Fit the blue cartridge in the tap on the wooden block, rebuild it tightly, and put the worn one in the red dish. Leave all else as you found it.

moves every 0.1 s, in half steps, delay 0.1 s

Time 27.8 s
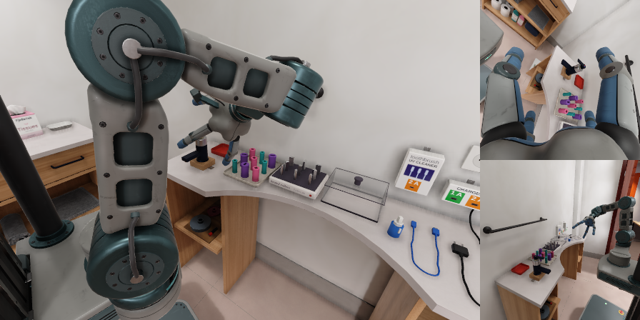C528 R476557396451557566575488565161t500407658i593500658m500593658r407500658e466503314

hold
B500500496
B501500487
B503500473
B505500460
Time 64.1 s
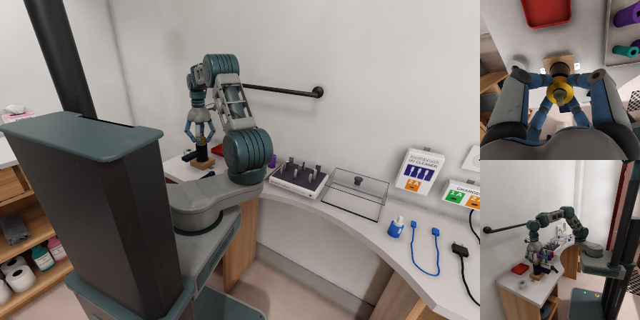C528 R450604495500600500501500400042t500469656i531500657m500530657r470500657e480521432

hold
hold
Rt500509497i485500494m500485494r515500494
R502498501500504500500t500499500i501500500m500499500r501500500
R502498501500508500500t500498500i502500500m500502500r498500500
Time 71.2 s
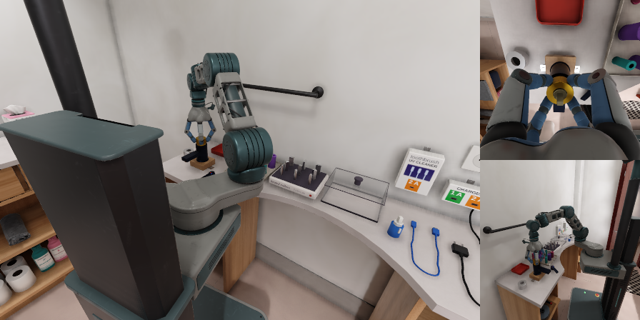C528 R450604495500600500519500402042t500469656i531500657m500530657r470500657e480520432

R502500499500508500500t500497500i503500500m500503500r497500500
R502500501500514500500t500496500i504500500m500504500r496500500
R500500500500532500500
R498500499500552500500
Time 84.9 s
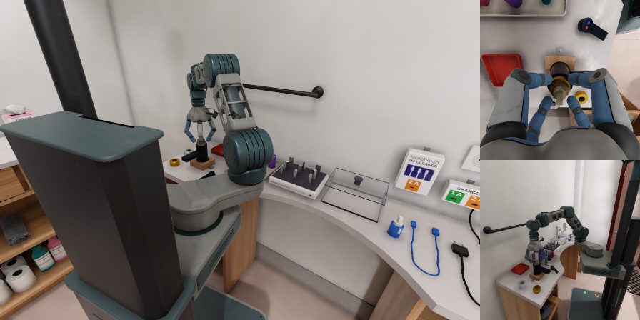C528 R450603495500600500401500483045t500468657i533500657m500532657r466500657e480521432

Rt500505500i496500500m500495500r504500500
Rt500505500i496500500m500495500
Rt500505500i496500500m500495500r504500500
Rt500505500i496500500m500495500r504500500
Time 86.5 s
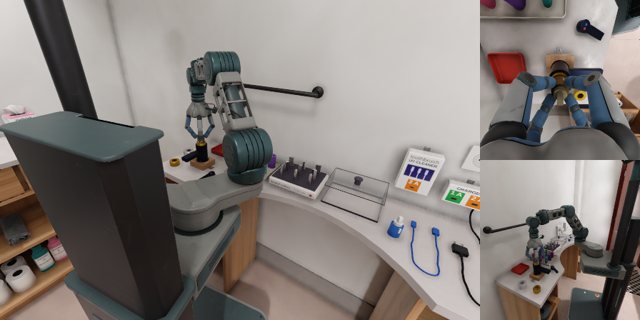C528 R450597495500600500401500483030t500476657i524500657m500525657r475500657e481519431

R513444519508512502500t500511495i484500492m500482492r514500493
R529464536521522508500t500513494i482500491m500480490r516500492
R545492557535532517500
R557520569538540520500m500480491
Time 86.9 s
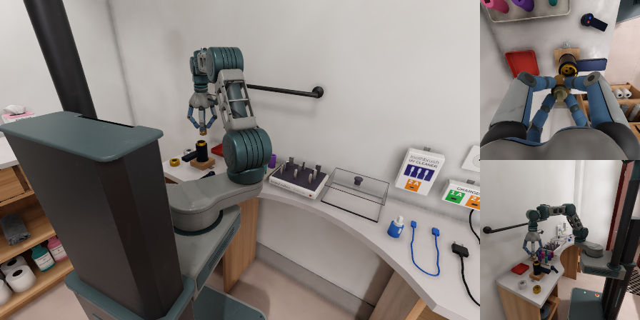C528 R453588501496599511400497495029t500477657i524500657m500525657r475500657e483516428

R557538574534544519500
R552554572521546515500e521532515
R548564569507548512500e508540542
R544574563498546512500e504542557
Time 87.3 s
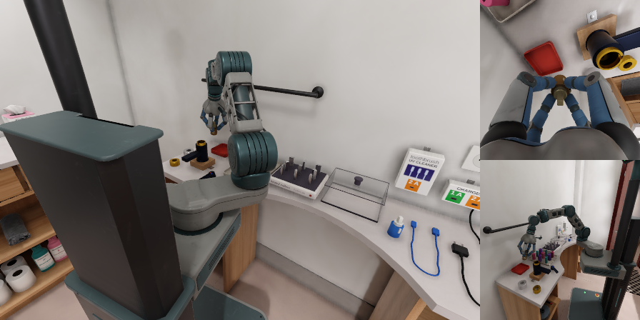C528 R465596516492594532405483525029t500477657i524500657m500525657r475500656e490519427

R534582554495538511500e503546559
R525570537496528507500e502544549
R516554517499518504500
R506536508499510502500
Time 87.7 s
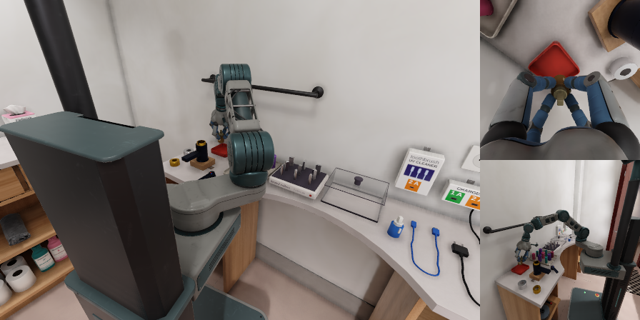C528 R471610526493595530415479547029t500477657i524500657m500525657r475500656e491528438

R501518502
R500504500
hold
hold
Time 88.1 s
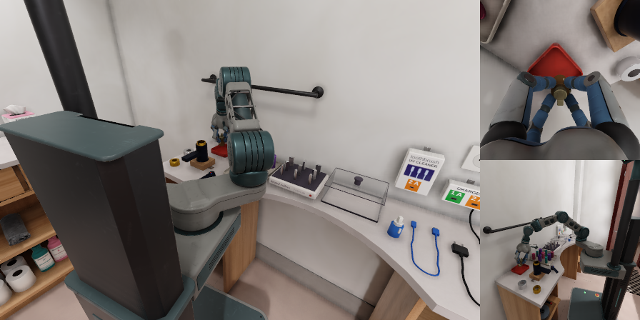C528 R472615527494595530417478551029t500477657i524500657m500525657r475500656e491530440

R515506498
R526516497i483501492m499480491r515501493
R521534498
R506544500
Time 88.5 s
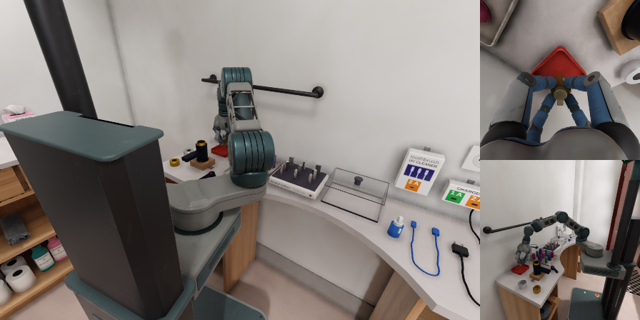C528 R475617527494595530417478551029t500477657i524500657m500525657r475500657e492531440

R500542500
R501530498
R501514498i483501492m499479490r515501493
hold
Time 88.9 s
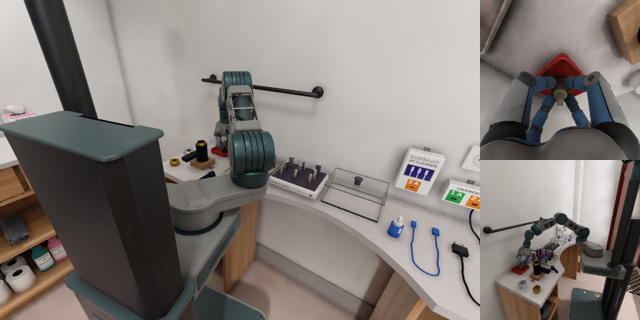C528 R476625526494595530417478551029t500477657i524500657m500525657r475500657e492534442

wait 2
Rt500506498i491501497m499489496r508501497
Rt500501500i501500500m500501500r501500500
Rt500498500i502500500m500502500r498500500
Rt500496500i504500500m500504500r496500500
Rt500489499i510500499m500510499r489500499
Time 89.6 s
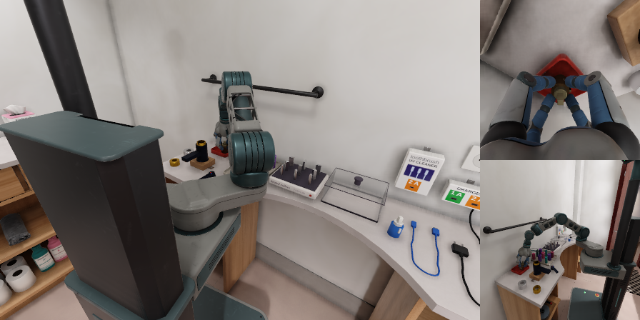C528 R476625526494595530417478551034t500475658i526500658m500527658r474500657e492534442

Rt500484500i514500500m500514500r485500500
Rt500488500i511500500m500510500r490500501
Rt500494500r495500501
hold
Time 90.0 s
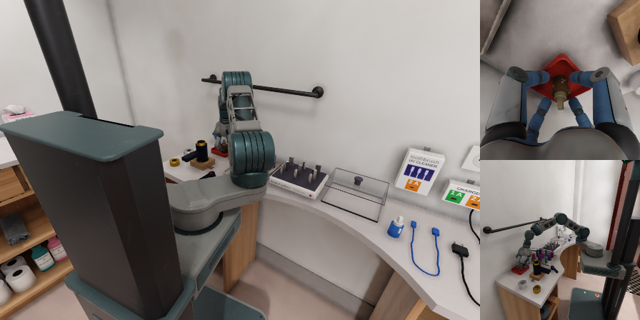C528 R476625526494595530417478551060t500460657i538500657m500539658r461500657e492534442

hold
R500490500
R500470500
R500450500
R502438501
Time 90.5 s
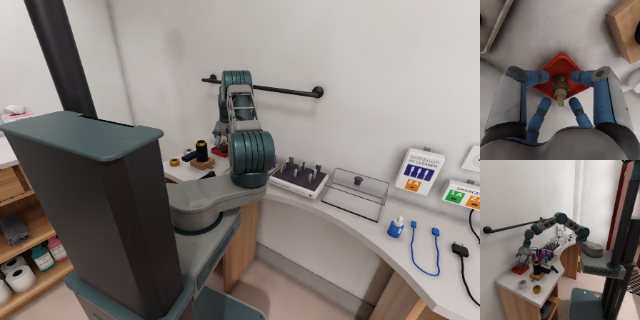C528 R476623526494595530417478551061t500460657i539500658m500539658r461500658e492533441

R514436488
R533438466
R554444445502502499500
R568456433e539464420
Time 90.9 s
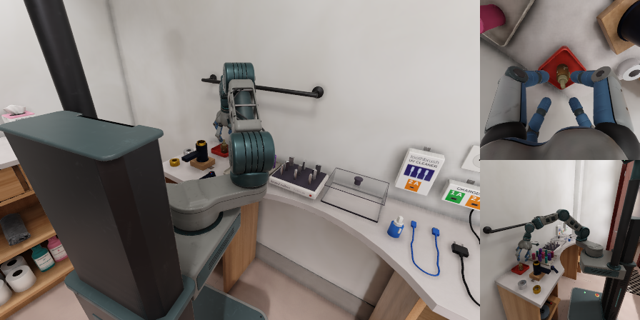C528 R478611525494595530417478551061t500460657i539500658m500539658r461500658e495526436

R572468426502500499500
R575474422502500499500
R575478422503500497500
R575482422503500497500
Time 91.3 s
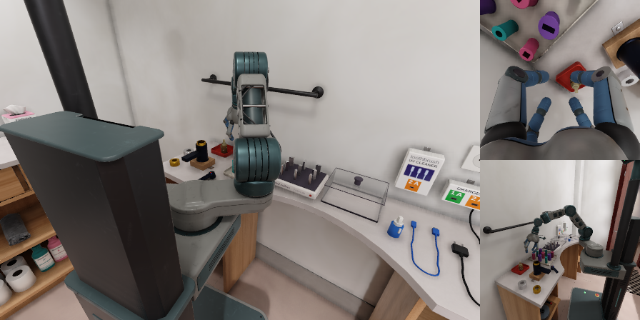C528 R494601508495594533417478551061t500460657i539500658m500539658r461500658e503518418

R575484422504502495500
R577486423502502492500
R577488423503502490500
R575490422503502489500
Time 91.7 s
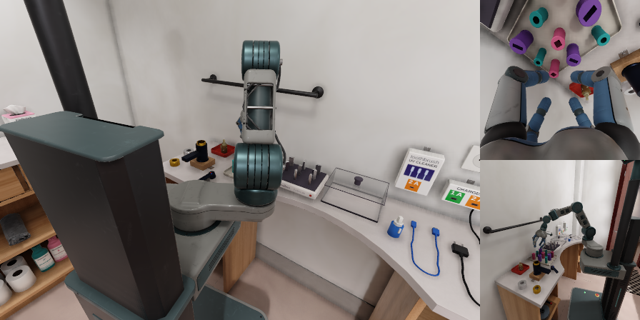C528 R509598494499593536417479551061t500460657i539500658m500539658r461500658e508511401

R575490422502502486500
R575492424503504484500
R575494422501504484500
R575494422498504485500
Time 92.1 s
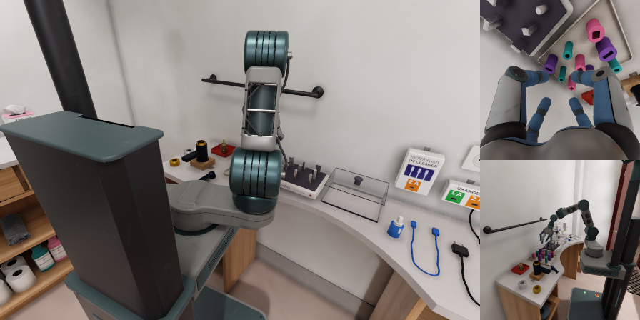C528 R527596476509591539416486552061t500460657i539500658m500539658r461500658e509507385

R575494422496504484500
R577496423494504484500
R577498423492504485500
R577498423489504488500
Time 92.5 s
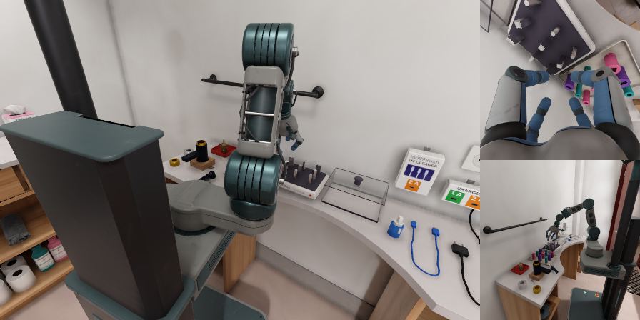C528 R542595461519590538416495554061t500460657i539500658m500539658r461500658e509505373

R575500424486504490500e504504474
R575500424483504493500e508504479
R577500425484504497500e513506485
R579502425484504499500
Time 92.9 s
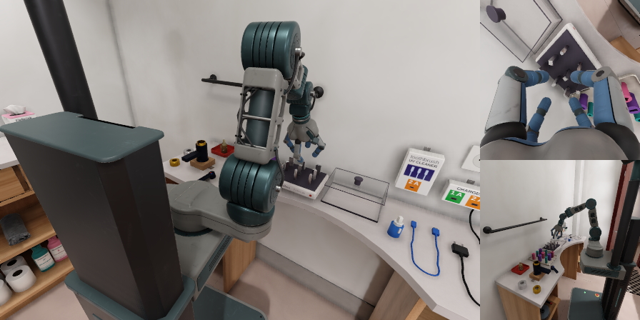C528 R561595442528592528418508556061t500460657i539500658m500539658r461500658e510505367

R579504423482502503500
R577502425483502507500
R577504423484502510500
R579506423486502512500
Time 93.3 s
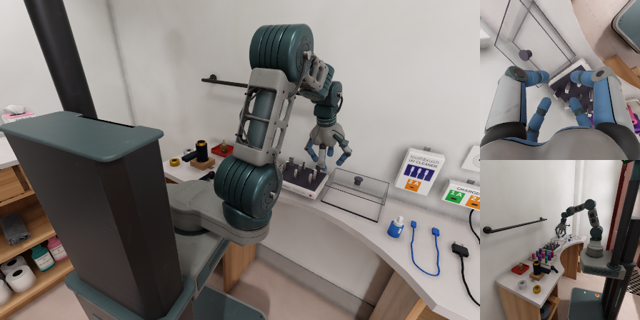C528 R578595426526595517418513556061t500460657i539500658m500539658r461500658e515506366

R579508425485500514500
R579510425487500517500
R579512425489502516500
R579516423491502516500e571540498
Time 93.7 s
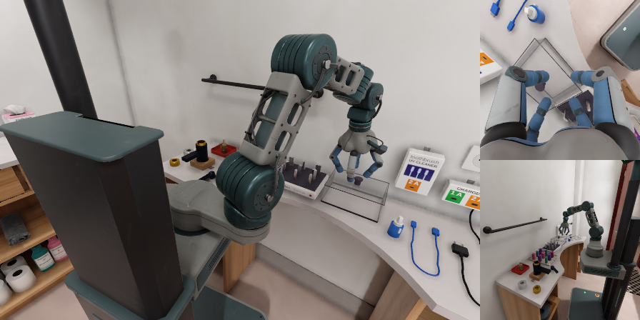C528 R594597409515599507417509555061t500460657i539500658m500539658r461500658e527510367

R579518423494500515500e573546493
R577522423494500513500e571548492
R574528428497500510500
R568538433498500506500
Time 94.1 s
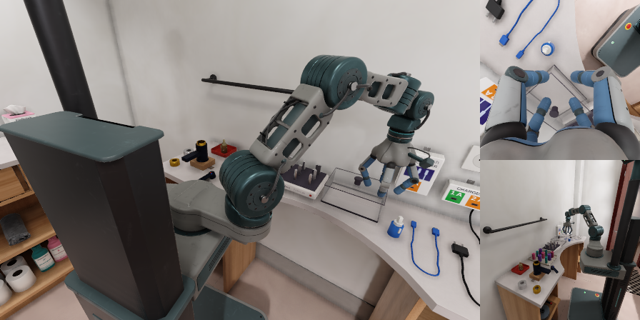C528 R609600394505600502417503555061t500460657i539500658m500539658r461500658e543520366

R554542445499500504500
R534540469
R516528488
R505512497
